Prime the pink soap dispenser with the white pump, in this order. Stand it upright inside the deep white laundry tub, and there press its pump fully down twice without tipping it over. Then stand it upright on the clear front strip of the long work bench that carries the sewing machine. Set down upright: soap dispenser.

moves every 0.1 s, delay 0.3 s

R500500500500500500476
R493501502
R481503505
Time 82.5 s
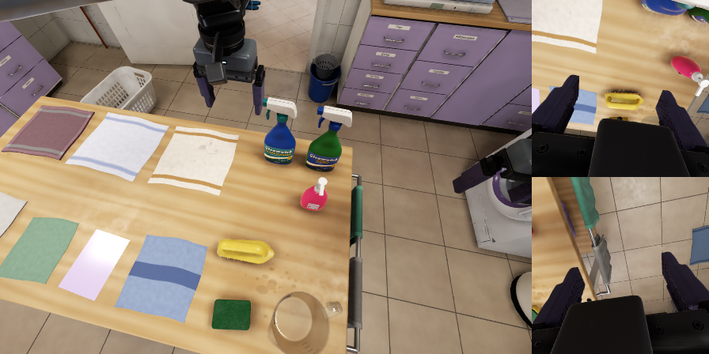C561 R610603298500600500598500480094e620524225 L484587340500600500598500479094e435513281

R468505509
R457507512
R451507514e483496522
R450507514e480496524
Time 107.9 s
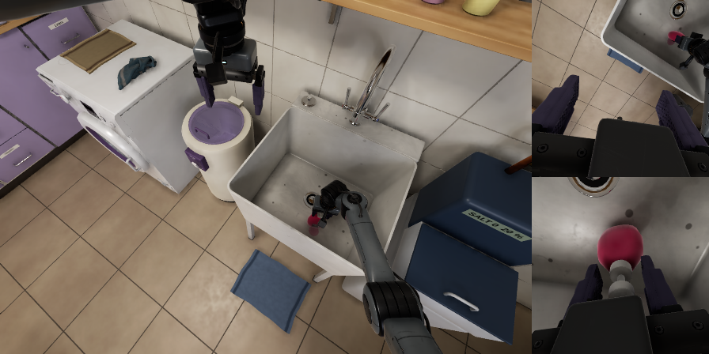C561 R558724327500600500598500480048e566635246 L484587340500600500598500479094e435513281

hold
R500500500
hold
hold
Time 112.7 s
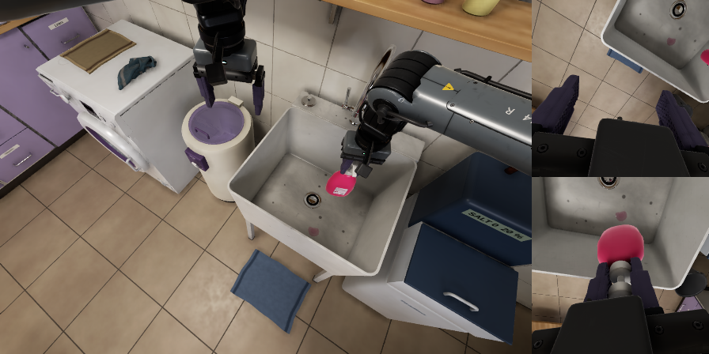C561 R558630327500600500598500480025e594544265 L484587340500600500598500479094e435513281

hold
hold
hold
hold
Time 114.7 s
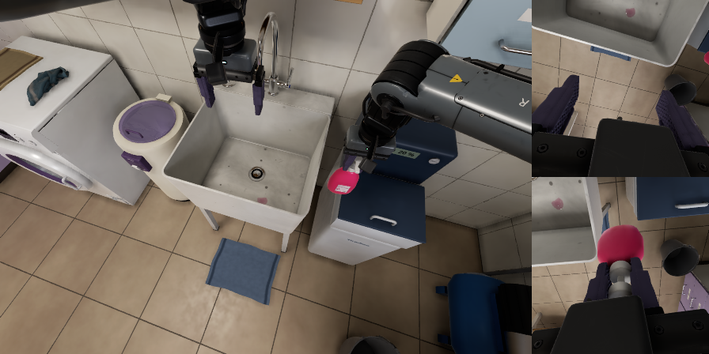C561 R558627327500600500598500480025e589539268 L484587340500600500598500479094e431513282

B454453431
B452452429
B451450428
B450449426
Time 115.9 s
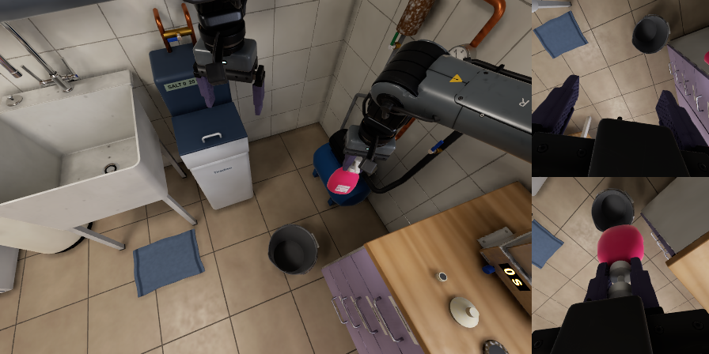C561 R558627327500600500598500480025e588539269 L484587340500600500598500479094e430513283

B458456437
B459458440
B462461444
B465464448
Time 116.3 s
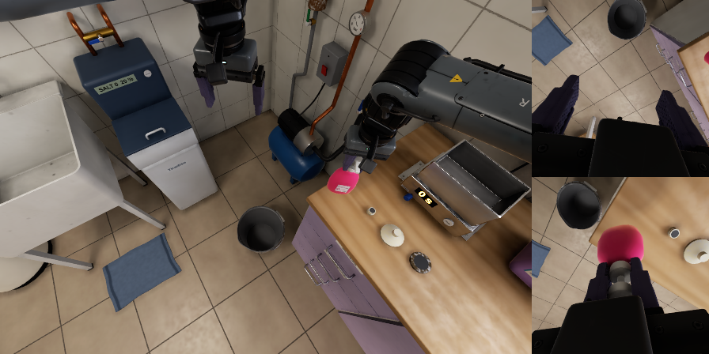C561 R558627327500600500598500480025e589539269 L484587340500600500598500479094e431513283

B469467452
B472470457
B475473462
B478476467
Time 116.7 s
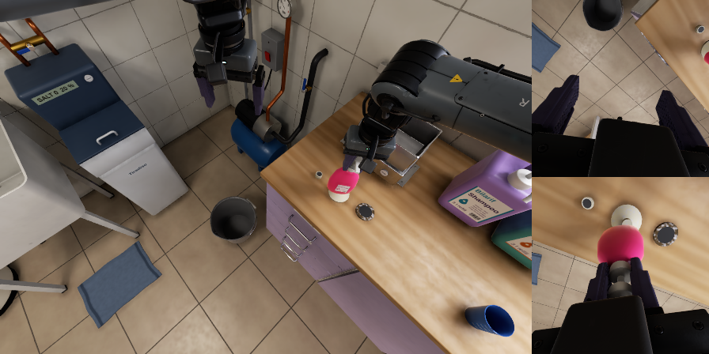C561 R558627326500600500598500480025e590539267 L484587340500600500598500479094e432513282

R499499501 B482479471
B485484477
B489488483
B493492489
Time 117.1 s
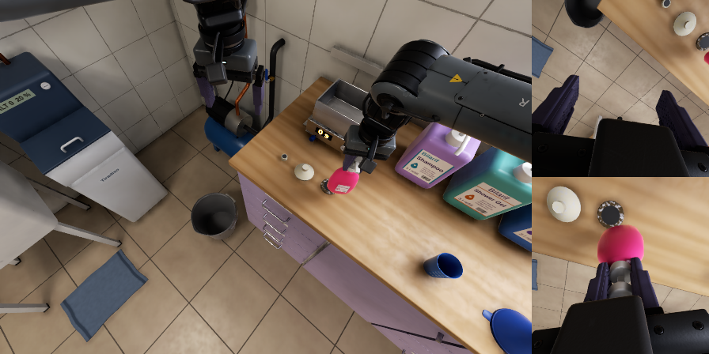C561 R558627326500600500598500480025e591539266 L484587340500600500598500479094e433513282

B497496494
hold
hold
hold
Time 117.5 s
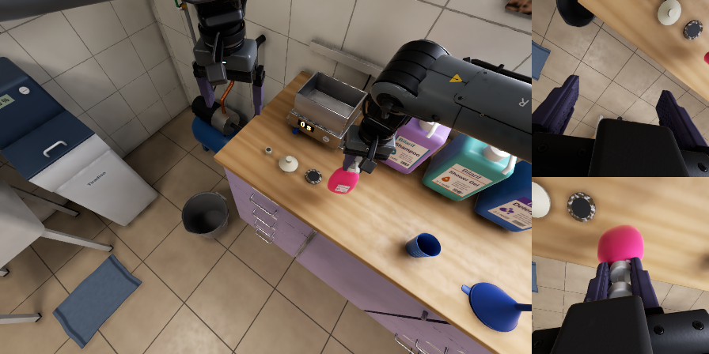C561 R558627326500600500598500480025e592539264 L484587340500600500598500479094e435513282

hold
hold
hold
R508502493
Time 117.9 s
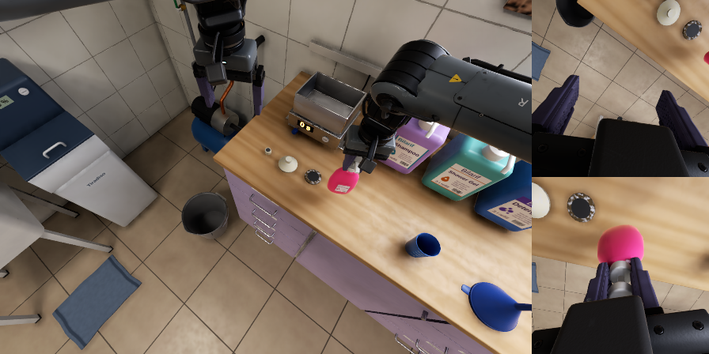C561 R558627327500600500598500480025e592539264 L484587340500600500598500479094e435513281

R517507484
R525512477
R527516475
R523517479499500500500
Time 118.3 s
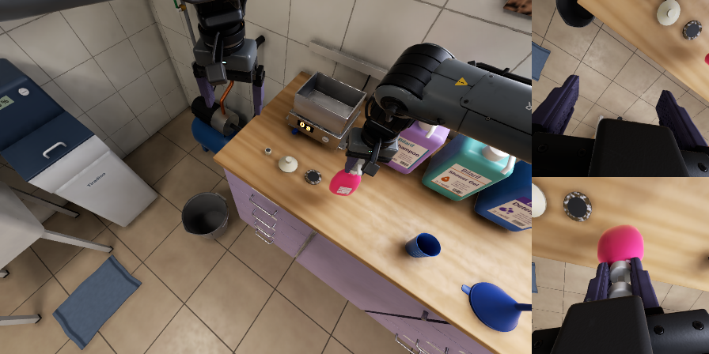C561 R560629324500600500598500480025e594539263 L484587340500600500598500479094e435513281

R517515485
R510513492e509504494
R505511496e505503497
R502506498e502502499
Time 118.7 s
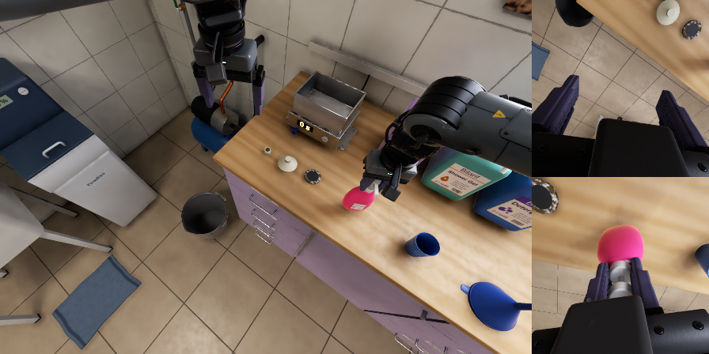C561 R571636315500600500598500480025e606543256 L484587340500600500598500479094e435513281

hold
hold
hold
hold
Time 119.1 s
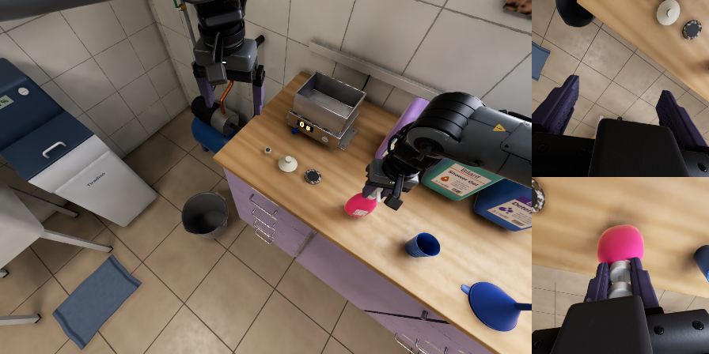C561 R573640313500600500598500480025e609545254 L484587340500600500598500479094e435513281

hold
R499498501
hold
R500499501
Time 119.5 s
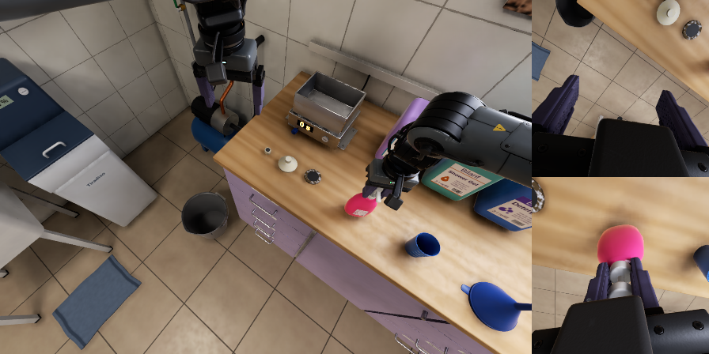C561 R573640313500600500598500480025e609545254 L484587340500600500598500479094e435513281

hold
hold
hold
hold
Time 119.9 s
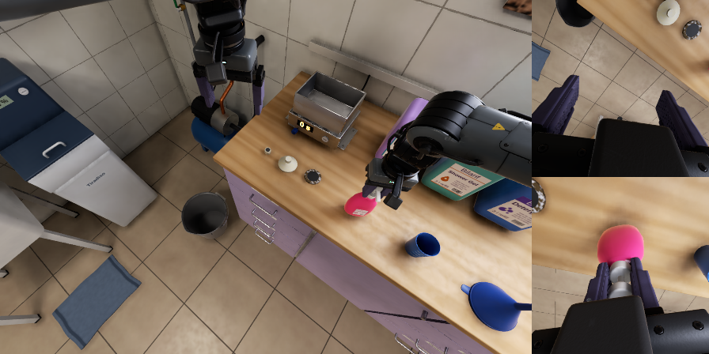C561 R572640313500600500598500480025e609545254 L484587340500600500598500479094e435513281

hold
R500501500
R500503500
R500504500
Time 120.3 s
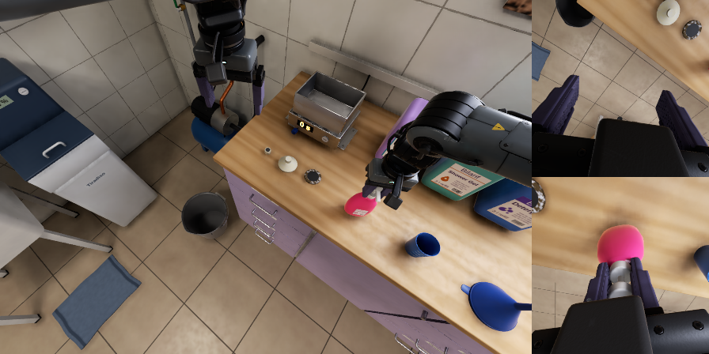C561 R572640313500600500598500480025e609545254 L484587340500600500598500479094e435513281

R500504501
R500505501
R500505500
R500499500
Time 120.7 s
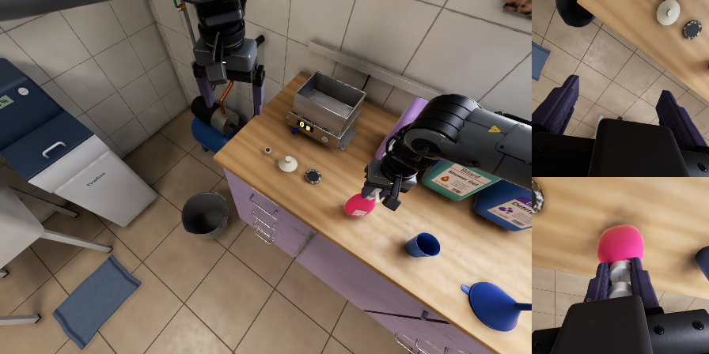C561 R572642313500600500598500480025e609545255 L484587340500600500598500479094e435513281

hold
hold
hold
hold
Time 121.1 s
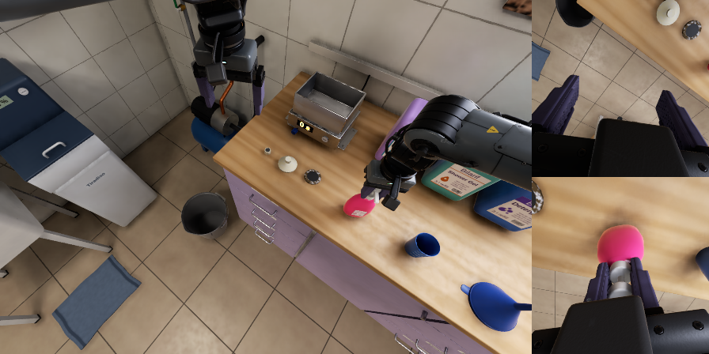C561 R572642313500600500598500480025e609546255 L484587340500600500598500479094e435513281

hold
R500500500500500500517
hold
hold
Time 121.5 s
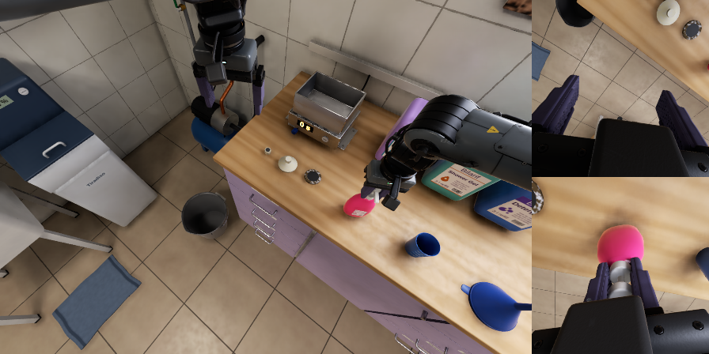C561 R572642313500600500598500480025e609546255 L484587340500600500598500479094e435513281

hold
hold
hold
R500498500500500500540
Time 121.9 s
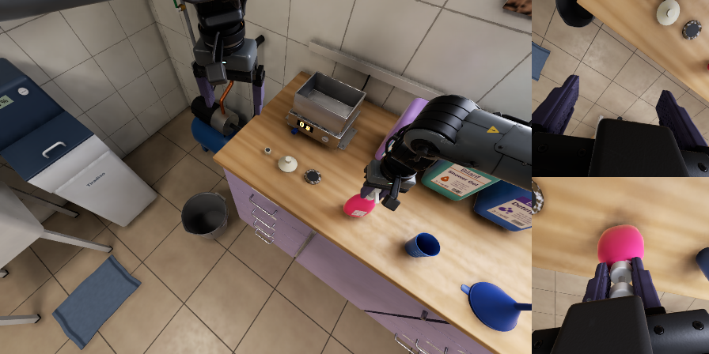C561 R572642313500600500598500480035e609546255 L484587340500600500598500479094e435513281

R500488500500500500540
R500475500500500500538
R500461499
R498451497e496469488
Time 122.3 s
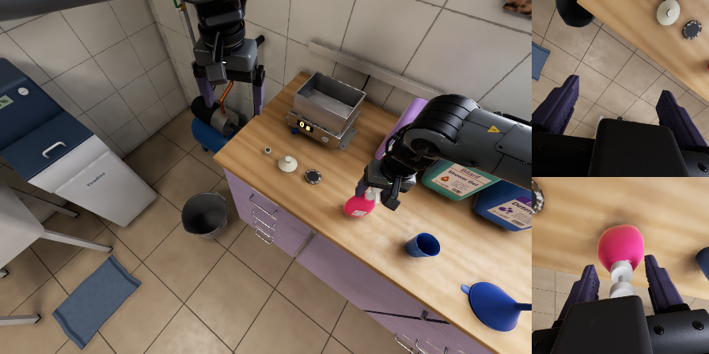C561 R572640313500600500598500480071e609545254 L484587340500600500598500479094e435513281

R493451489e494463484
R487457481e496466482
R486468479e496473484
R489478484e498481487
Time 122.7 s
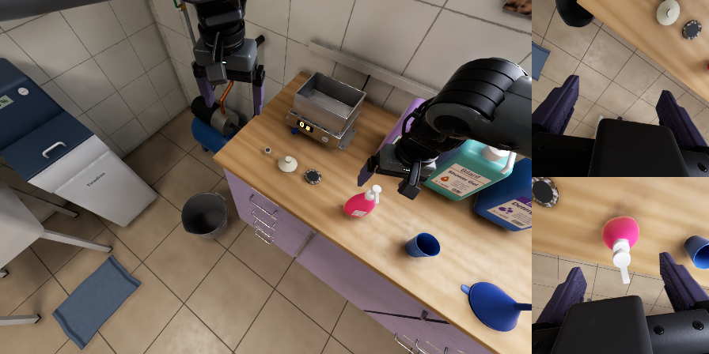C561 R572623312500600500598500480094e609537251 L484587340500600500598500479094e435513281

R494489491
R498496497
hold
hold
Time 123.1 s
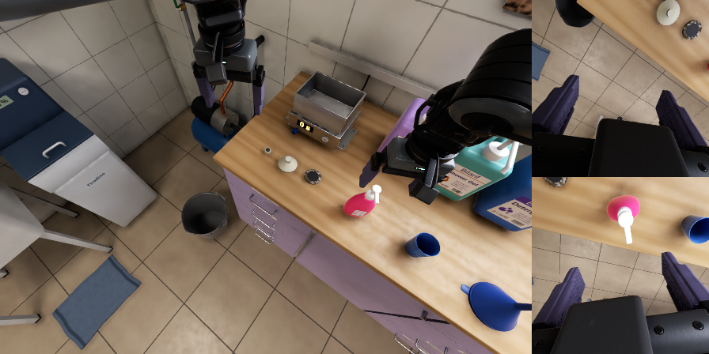C561 R566610304500600500598500480094e607524244 L484587340500600500598500479094e435513281

hold
hold
hold
hold
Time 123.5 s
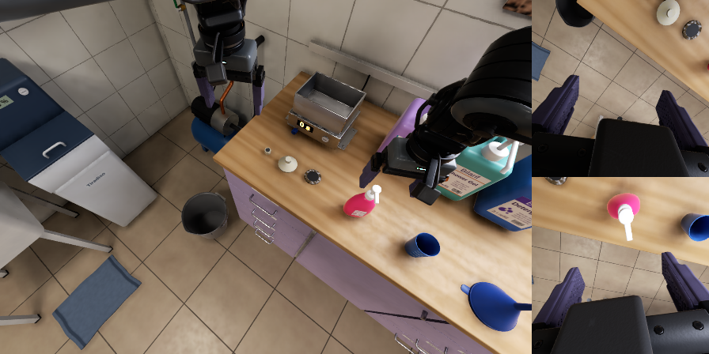C561 R566610304500600500598500480094e607524244 L484587340500600500598500479094e435513281

hold
hold
hold
hold
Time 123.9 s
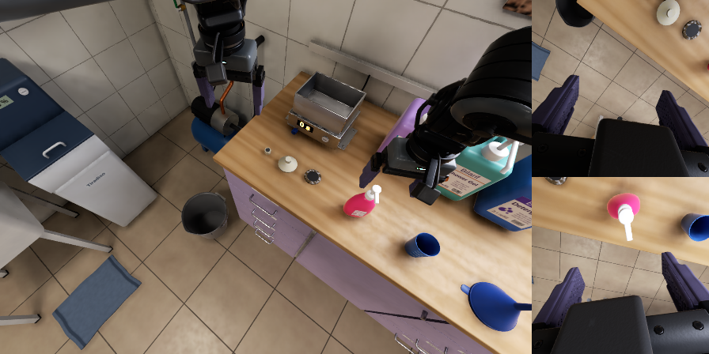C561 R566610304500600500598500480094e607524244 L484587340500600500598500479094e435513281

hold
hold
hold
hold
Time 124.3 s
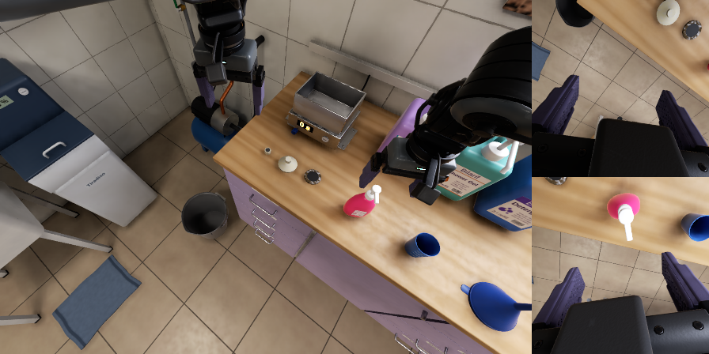C561 R566610304500600500598500480094e607524244 L484587340500600500598500479094e435513281

hold
hold
hold
hold
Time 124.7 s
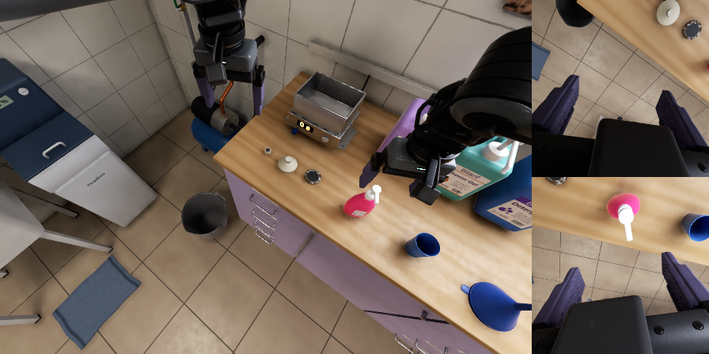C561 R566610304500600500598500480094e607524244 L484587340500600500598500479094e435513281

hold
hold
hold
hold
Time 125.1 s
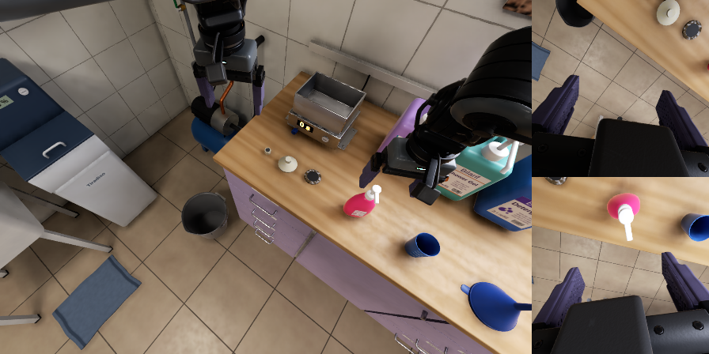C561 R566610304500600500598500480094e607524244 L484587340500600500598500479094e435513281

done
